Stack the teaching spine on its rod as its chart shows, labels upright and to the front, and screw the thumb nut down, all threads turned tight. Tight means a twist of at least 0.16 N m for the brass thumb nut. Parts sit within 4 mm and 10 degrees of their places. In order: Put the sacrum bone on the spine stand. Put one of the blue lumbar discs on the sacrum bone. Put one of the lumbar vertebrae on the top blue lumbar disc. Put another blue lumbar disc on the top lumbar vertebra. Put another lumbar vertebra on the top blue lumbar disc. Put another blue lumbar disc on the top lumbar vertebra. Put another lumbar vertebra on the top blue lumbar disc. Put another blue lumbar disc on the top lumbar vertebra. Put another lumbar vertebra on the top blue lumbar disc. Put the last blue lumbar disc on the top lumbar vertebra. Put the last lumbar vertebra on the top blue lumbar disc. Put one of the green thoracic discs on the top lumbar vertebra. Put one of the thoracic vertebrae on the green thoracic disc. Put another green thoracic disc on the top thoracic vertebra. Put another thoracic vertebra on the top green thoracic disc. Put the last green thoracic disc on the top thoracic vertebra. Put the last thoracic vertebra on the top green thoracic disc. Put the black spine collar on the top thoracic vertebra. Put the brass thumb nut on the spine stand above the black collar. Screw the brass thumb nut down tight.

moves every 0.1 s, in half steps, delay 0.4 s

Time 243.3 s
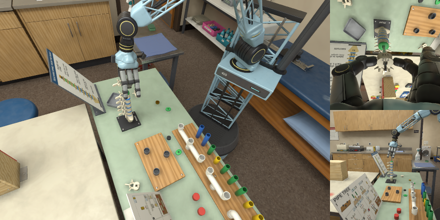C551 R461648409482597482549493413037t500469657i530605672m500530660r470594677e571524444

R503512501488500519500
R503508501489500516500
R501504502492500514500
R501504502493500511500
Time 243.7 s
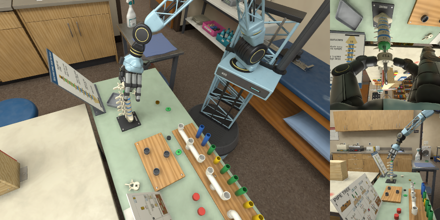C551 R460652409463589472549493413037t500469657i530605672m500530660r470594677e574521452

R501506502494502509500
R501510502494500506500
R502518499498500504500m500495499
R501524502
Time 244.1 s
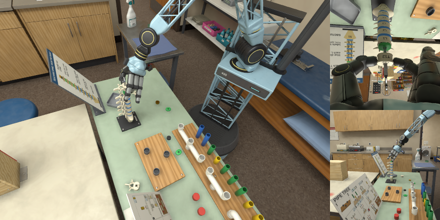C551 R460654409454582467550493414037t500469657i530605672m500530660r470594677e572520461

R502522499
R502514499
hold
hold
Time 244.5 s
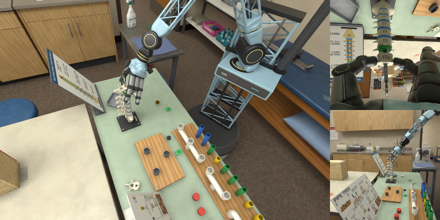C551 R460659409452581466550493413037t500469657i530605672m500530660r470594677e569522466

hold
Rt500502499i500501499m500497499
R501498502t500499500i500501500m500499500
Rm500501500
Rt500499500i500502499
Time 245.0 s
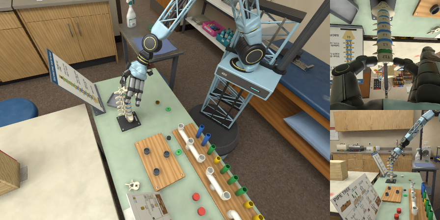C551 R460660409452581466550493413037t500469657i530605672m500530661r470594677e568522467

Rt500499500m500501500
Rt500498500i500499501m500501500
Rt500494501i500501500m500505501r500502499
Rt500493504i500510493m500507505r500516492
Ri500508494r500523487
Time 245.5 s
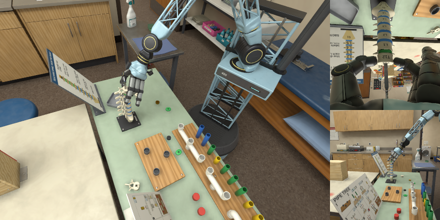C551 R461660409452581466550493413040t500468657i530606672m500532661r470594677e568522468

R503498501i500510493m500503503r500522486
R504496502t500499502i500509493r500515488
R508490505i500510492r500509492
R513486509i500507494r500509492
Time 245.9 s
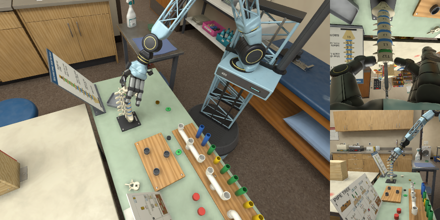C551 R461660409452581466550493413052t500462660i530612668m500538665r470607670e568522468

R520476513i500505495r500509492
R527468521i500503497m500499499r500506495
R540478526501500494500t500504495m500495494
R554502529506500487500m500495495
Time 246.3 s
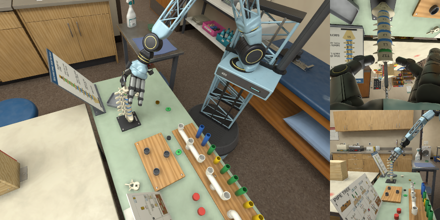C551 R462658410452581466550493413054t500461663i530621660m500539665r470619662e570521468

R561530530508500479500m500495496e526488462
R564548530506500472500m500497499e510498463
R568562533506502465500e492508465
R571574533509502459500t500501501m500498500
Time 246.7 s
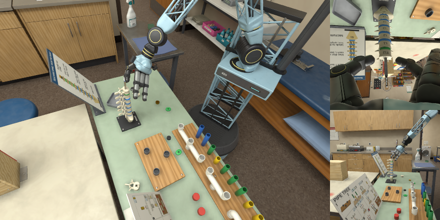C551 R471654415455583467549493413047t500464659i530621661m500534661r470624657e578516468

R570578529515504457500t500498503e465524460
R568578528523508457500t500500501i500502498m500496498r500498502e461530449
R569582527523512462500i500504496m500499500r500500499e461532442
R571588526521514473500t500500499i500504497m500499500r500499500
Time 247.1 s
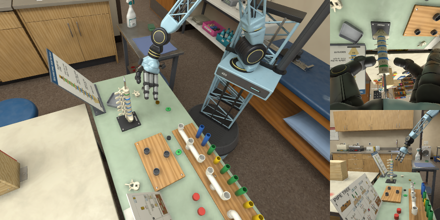C551 R486666422476593471546485412043t500465657i530621660m500532660r470625657e578517462

R573590529515514483500t500502499i500502498m500497499r500498501
R574590531508514490500i500504496m500501500r500503497
R569584527504512495500t500499500i500502498m500499500
R561578525502508499500t500501500m500503501r500505496
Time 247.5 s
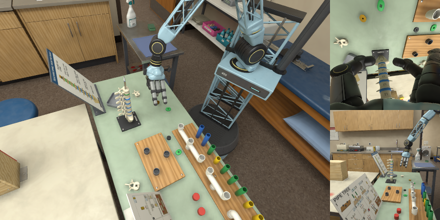C551 R502684428499599486535487407042t500465658i530621661m500530660r470622660e570523452

R552570522500506500500t500501500r500505496
R545562519500504500500r500505496
R535554514500504500500
R524544508
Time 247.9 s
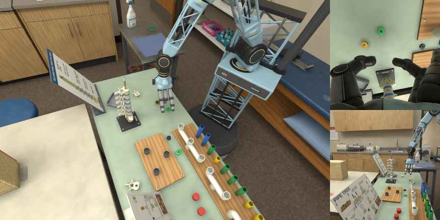C551 R515701434503599490527490404040t500465658i530624658m500529659r470620661e562529451

R516530506
R505512504
hold
hold
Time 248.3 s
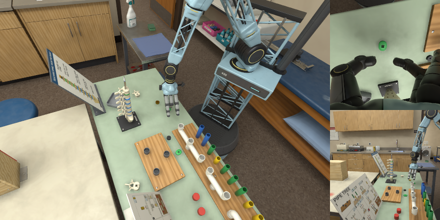C551 R524715437502599490523490403041t500466658i530624657m500531660r470624657e553535455

hold
R501518497
R501536497
R499544498
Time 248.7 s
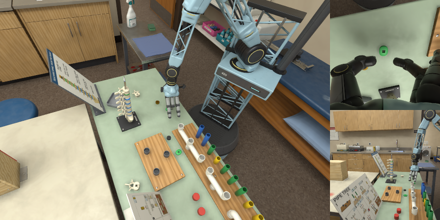C551 R525717438502599490523490403041t500466658i530624657m500531660r470625657e552536455

R502540499
R503534501
R500528500
R500520500
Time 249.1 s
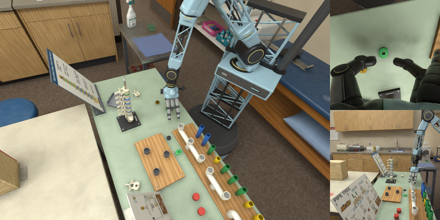C551 R525724438502599490523490403041t500466658i530624657m500531660r470625657e547542456

R500512500t500503500m500498500
R500508500t500506500m500495500
R500506500
Rm500495500
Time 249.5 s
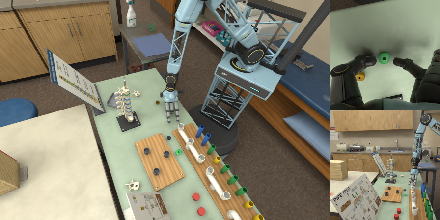C551 R525729437502599490524490403041t500466658i530624657m500531660r470625657e542547457

Rt500503500m500495500
R502502499m500495500
Rt500502500m500495500
Rt500503500m500495500
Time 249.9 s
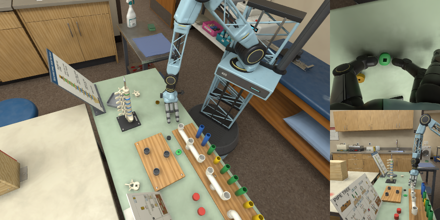C551 R525730438502599490524490403032t500471657i530624657m500526660r470625657e541548457

Rt500499500m500500501
Rt500501500i500498501m500498499r500498501
Rt500501499i500493506m500496497r500494505
Ri500493506m500496498r500493506
Rt500503499i500492506m500495498r500492506
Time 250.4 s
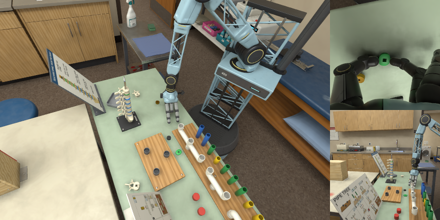C551 R525730438502599490524490403025t500473657i530623658m500521660r470623658e541548457

Ri500492506r500492506
Ri500492506r500492506
R500500500i500492505m500496499r500492505
R500494500i500492505r500492505
R500488500i500493504r500493505
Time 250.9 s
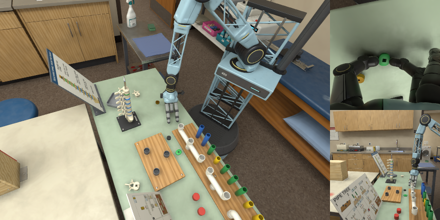C551 R525730438502599490524490403024t500473657i530615665m500520659r470615665e541548457

R500478500i500493504m500495499r500492504
R501470497
R504458488t500503499r500498501
R504446476t500504499i500498501r500499500e550456463
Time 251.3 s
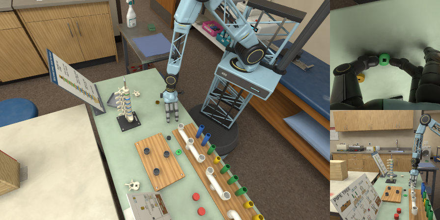C551 R525728438502599490524490403023t500473657i530605671m500520660r470606671e542547457

R500428467
R494414461
R484402460
R473394461
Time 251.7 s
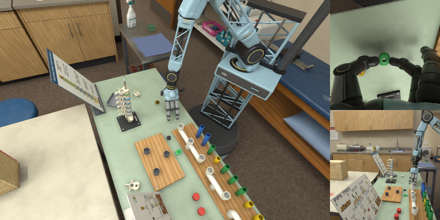C551 R526718434502599490523489403023t500474657i530601674m500520661r470601673e549539454

R464388461
R456388464
R449394468502504499500
R445402473502510499500
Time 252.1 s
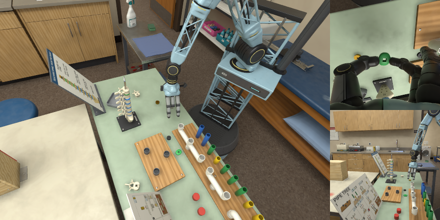C551 R521696425502599489523489403023t500474657i530600674m500520661r470600673e568526446

R444410476502522499500
R444414479503536498500
R442416480503546498500e524494478
R438418480502552499500e521498477
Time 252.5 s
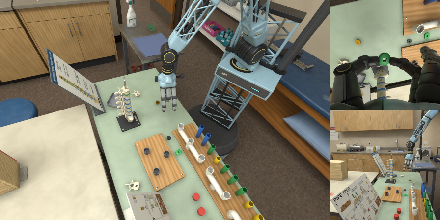C551 R511673419501599490518490402023t500474657i530600674m500520661r470600673e582518445

R434418482503558501500
R434420485503560501500
R434424485501560502500m500494497
R433426488501560502500
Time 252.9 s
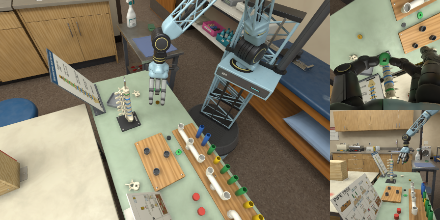C551 R498655415499600491482491402023t500474657i530600674m500521661r470600673e587516441

R431430489500558500500
R431434489498554501500
R434438490499548503500
R437442490499540503500
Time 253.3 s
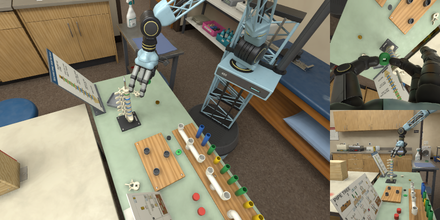C551 R484638412495600494441492420023t500474657i530600674m500520661r470600673e588517437

R442452492498532501500
R448464497498524501500
R458478498498518501500
R467490497499512503500
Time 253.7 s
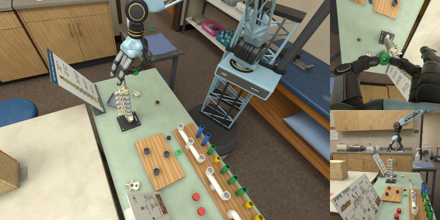C551 R470624409492600495417491444023t500474657i530600674m500520661r470600673e584521432

R482498497
hold
hold
R500500500
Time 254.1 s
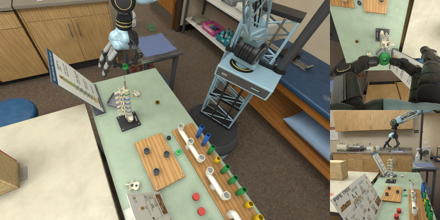C551 R462620409491599495411490455023t500474657i530600674m500520661r470600673e579525429

R498504501
R498518501500492500500
R500536500500486500500
R500546500500488500500
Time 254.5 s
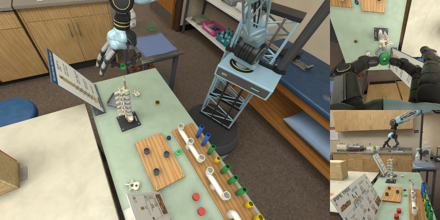C551 R461620409490599495411489455023t500474657i530600674m500520661r470600673e579525429

R500546500500494500500
R500538500500496500500
R500530500
R500524500t500502499m500494496
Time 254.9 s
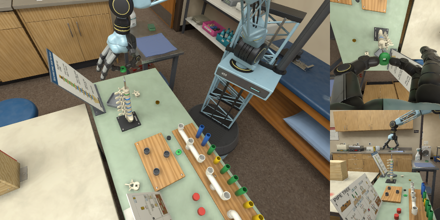C551 R461627409491599495415490449023t500474657i530600674m500520661r470600673e577526429

R502522499e496506490
R502526499e495506489
R500528500e493506493
R501530502e492508495
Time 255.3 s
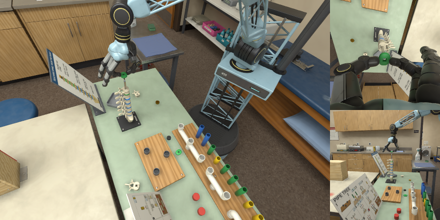C551 R461635409491599495416490447023t500474657i530600674m500520660r470600673e575528428

R501534502e492510495
R500546500e487512491
R501558502
R501552502
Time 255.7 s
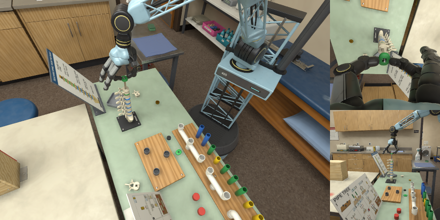C551 R461641409491599495416490447023t500473658i530600674m500520660r470600673e573529427

R503538501
R503522501
R501512502t500503500
R501504502
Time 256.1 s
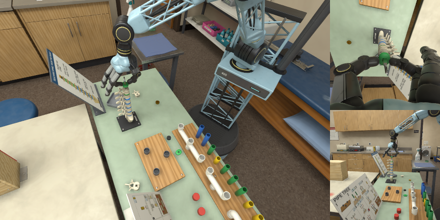C551 R461651409491599495416490447023t500474657i530600674m500520660r470600673e570532425

hold
hold
Rt500501500m500497499
R500498500t500500499m500499500
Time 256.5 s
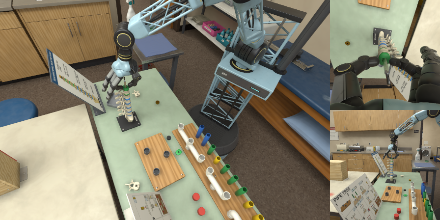C551 R461654409491599495416490447023t500474658i530600674m500521660r470600673e569533424

Rt500499500m500501500
hold
Rt500498500m500502500
Rt500496500i500508496m500505500r500508496
R500500500t500493500i500515491m500508500r500516490
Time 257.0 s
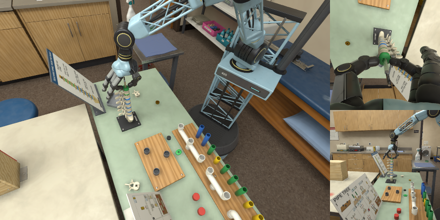C551 R461654409491599495416490447023t500474658i530600674m500521660r470600673e569533424

Rt500492501i500516490m500509500r500519488
Rt500494500i500514490m500507500r500516489
Rt500497500i500511491
Ri500508493r500506495
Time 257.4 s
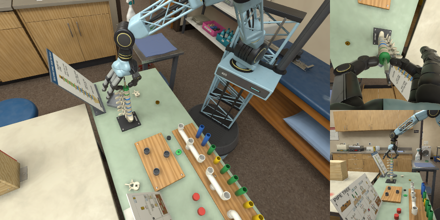C551 R461654409491599495416490447028t500472658i530604672m500524660r470603672e569533424

R500496500
R500492500
R500486500
R500476500r500501499
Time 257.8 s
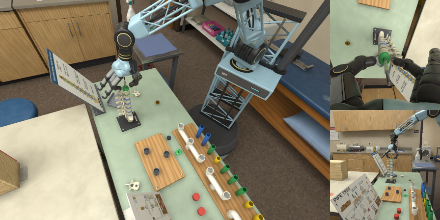C551 R461654409491599495416490447042t500466658i530621660m500532660r470621660e569533424

R500460500
R502450496t500499500m500501500
R503448479t500496502m500504502
R505458456
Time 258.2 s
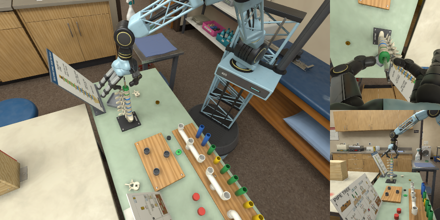C551 R461651409491599495416489447043t500466658i530624657m500532660r470624657e570532425

R508490426t500497502
R511526405
R511552394
R513564394e492544439
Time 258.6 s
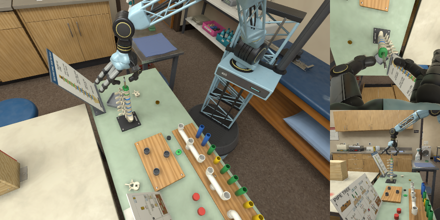C551 R461641406491599495416489447046t500464658i530624657m500534661r470624657e574530425

R515570396e494546438
R515572400e492548443
R514572403498496501500e489548450
R516574407497488499500e487548456
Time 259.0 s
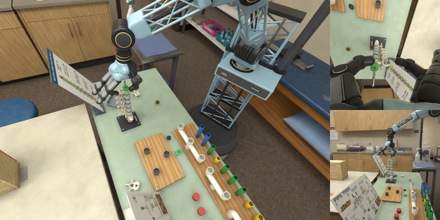C551 R463648385491599495416490447050t500462660i530624657m500536662r470625657e572537414

R518574408496480500500e485548462
R515576412497472502500
R516576414495466503500
R516576414494462502500
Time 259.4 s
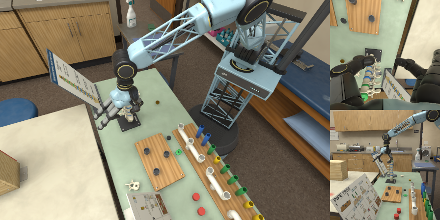C551 R467665361492600495418491444050t500462660i530624657m500536662r470625657e570548402

R520576416494458502500
R520578416495458503500
R523576417493460504500
R522576419493462504500
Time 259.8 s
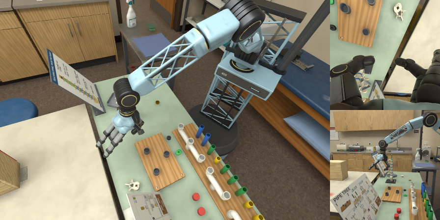C551 R470680344493599491431489429050t500462660i530624657m500536662r470625657e565560395

R522568429493466504500
R521562437495472503500
R522552446495478503500
R523548454495482503500
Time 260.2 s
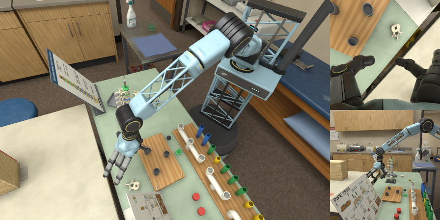C551 R475699323495599486459485410050t500462660i530624657m500536662r470625657e561573390

R520538464497488502500
R515528471497492502500
R509516485
hold
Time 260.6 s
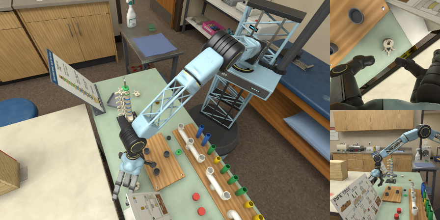C551 R480711311496598483476482404050t500462660i530624657m500536662r470625657e559584386

hold
hold
R500500500
R499508498
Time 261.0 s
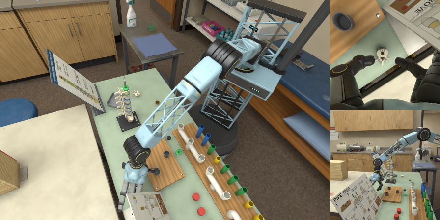C551 R482716307496598482480481404050t500462660i530624657m500536662r470625657e559587384

R498524497500498500500
R496538498502496499500e496532493
R497544499500496500500e492536488
R499540498
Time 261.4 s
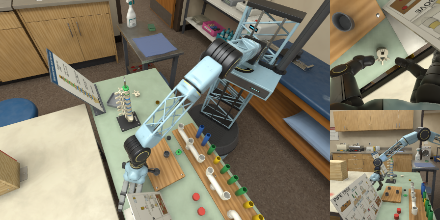C551 R482716307496598481480481404050t500462660i530624657m500536662r470625657e559587384

R500532500
R500522500
R500516500
R500510500t500504498m500497498
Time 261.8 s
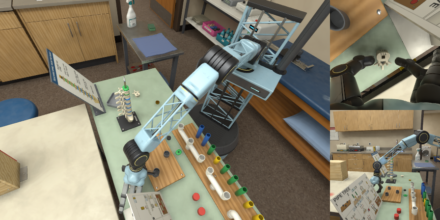C551 R482726306497598482482481403050t500462660i530624657m500536662r470625657e557594382

R500506500t500506498m500495498
hold
R501502502t500503499m500496499
Rm500495500
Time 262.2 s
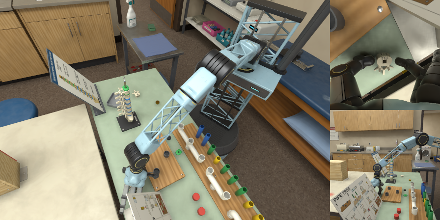C551 R481728306496598481482481403048t500463659i530624657m500535661r470625657e557597382

R500500500t500504500m500495500
Rt500506500m500495500
Rt500502500m500499499r500499501
Rt500503499i500495504m500496498r500495505
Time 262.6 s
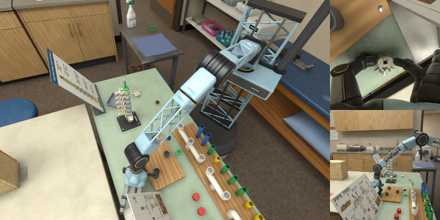C551 R482729307496598481482481403039t500467657i530624657m500530660r470625657e557597382

Ri500493506m500494497r500493506
Rt500503498i500492506m500493497r500493506
Ri500492506r500492506
Ri500492506m500494498r500492506
